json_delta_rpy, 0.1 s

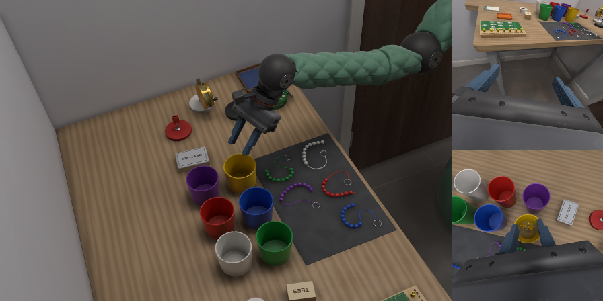R 1102 -64 950, 58 10 -81, 33 -93 13, 38. L 624 508 871, 82 -39 -41, -45 -89 -7, 110. Camera 1430 802 1972, -21 -63 -75, -90 42 -10

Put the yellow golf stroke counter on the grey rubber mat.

{"left": {"position": {"x": 0.0, "y": 0.3, "z": -8.7}}}
